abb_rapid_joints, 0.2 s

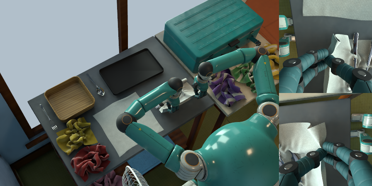R joints 114 63 -69 120 98 -91 -96, 432 -111 865, 0 1 -100, -100 1 0, 0, tips 0 -7 145, 12 4 147, -12 3 147. L joints 117 55 -70 115 -83 92 86, 437 66 866, 1 -1 -100, 100 -2 1, 0, tips 0 7 146, 12 -4 147, -12 -3 148. Torso joints 350. Base. Camera -211 707 2466, 43 -29 -85, -53 -85 2
T_ROB_R: MoveAbsJ [113.9,63.0,-69.2,120.0,98.0,-91.3,-96.1], vmax, fine, tool0;
T_ROB_R: g_MoveTo 0.0;
T_ROB_R: Set_thumb [0.0,-6.8,145.0];
T_ROB_R: Set_index [11.5,3.6,146.6];
T_ROB_R: Set_middle [-11.5,3.3,146.8];
T_ROB_L: MoveAbsJ [116.5,54.8,-70.4,115.4,-83.0,91.8,86.2], vmax, fine, tool0;
T_ROB_L: g_MoveTo 0.0;
T_ROB_L: Set_thumb [0.0,6.9,145.7];
T_ROB_L: Set_index [11.5,-3.6,146.6];
T_ROB_L: Set_middle [-11.5,-3.5,147.5];
Set_torso [349.5];
Set_base [0.0,0.0,0.0];

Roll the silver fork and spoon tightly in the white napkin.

T_ROB_R: MoveAbsJ [111.9,62.9,-70.1,123.3,95.8,-89.8,-93.4], vmax, fine, tool0;
T_ROB_R: g_MoveTo 0.1;
T_ROB_R: Set_thumb [0.0,8.8,137.3];
T_ROB_R: Set_index [11.5,-8.9,140.7];
T_ROB_R: Set_middle [-11.5,-10.4,140.2];
T_ROB_L: MoveAbsJ [114.6,54.8,-71.4,118.7,-85.0,90.3,88.9], vmax, fine, tool0;
T_ROB_L: Set_thumb [0.0,-10.2,136.9];
T_ROB_L: Set_index [11.5,9.4,140.1];
T_ROB_L: Set_middle [-11.5,12.4,139.7];
Set_base [0.1,0.0,0.0];
